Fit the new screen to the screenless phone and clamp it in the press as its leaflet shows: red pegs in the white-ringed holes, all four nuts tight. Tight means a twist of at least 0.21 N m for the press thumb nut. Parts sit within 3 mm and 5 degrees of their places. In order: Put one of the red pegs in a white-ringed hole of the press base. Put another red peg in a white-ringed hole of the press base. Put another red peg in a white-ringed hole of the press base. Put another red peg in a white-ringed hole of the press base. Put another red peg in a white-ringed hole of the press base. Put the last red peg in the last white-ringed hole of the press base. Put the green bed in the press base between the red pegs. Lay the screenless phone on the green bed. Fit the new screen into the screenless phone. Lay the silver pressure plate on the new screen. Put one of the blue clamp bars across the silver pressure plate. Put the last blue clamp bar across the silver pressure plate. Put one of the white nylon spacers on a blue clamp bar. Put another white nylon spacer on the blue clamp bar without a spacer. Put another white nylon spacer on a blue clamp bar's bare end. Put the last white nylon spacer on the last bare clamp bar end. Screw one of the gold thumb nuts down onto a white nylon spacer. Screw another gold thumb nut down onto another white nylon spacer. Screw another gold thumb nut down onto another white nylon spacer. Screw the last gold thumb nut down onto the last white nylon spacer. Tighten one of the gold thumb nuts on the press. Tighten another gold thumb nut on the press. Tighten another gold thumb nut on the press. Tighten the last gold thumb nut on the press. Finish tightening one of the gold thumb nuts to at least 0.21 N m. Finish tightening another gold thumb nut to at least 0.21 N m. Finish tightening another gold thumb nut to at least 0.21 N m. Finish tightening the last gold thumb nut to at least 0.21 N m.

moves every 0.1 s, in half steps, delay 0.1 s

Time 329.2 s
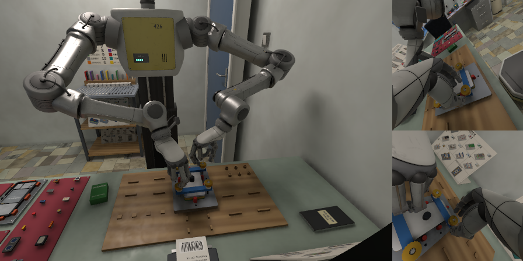C526 R486608379500600499565500424036t514525634i525577635m506577636r489544571e381539399 L509607406500600500595500532036t514476634i526424635m506424635r489456570e589527472

R477498533503464499500 L514498471498462499500r500500501
R478500534502464501500 L515498469498462499500
R485498535500462500500 L513498468498462499500
R486498536501462498500e487464487 L509498468498462499500
R491498537503462499500e495462485 L503500466498462499500
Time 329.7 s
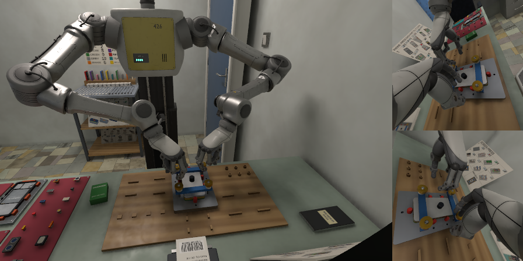C526 R481607387500600499586500450036t514525634i525577635m506577636r489544571e373533397 L513607397500600500579500562036t514476634i526424635m506424635r489456571e588534477

R494498536502462501500e502462485 L498500466498464499500
R499498539500462500500e510464485 L495498463498464499500
R503498540500464500500 L492498464498462499500
R505498541503464499500 L489500465498462499500
R506498539503464499500 L488500466498464499500
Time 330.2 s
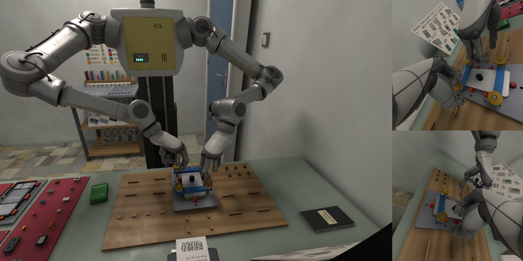C526 R481607397500600499598500482036t514525634i525577635m506577636r489544571e374524394 L514607387500600501553500585036t514476634i526424635m506424635r489456571e582546477

R506500532502468501500 L489500472498468499500
R503504521500476500500 L492504483498476499500
R500508512500480500500 L495510492499482497500e479522492
R498512506502482501500 L495512497499484497500
R499512502502484501500 L496512500498484499500
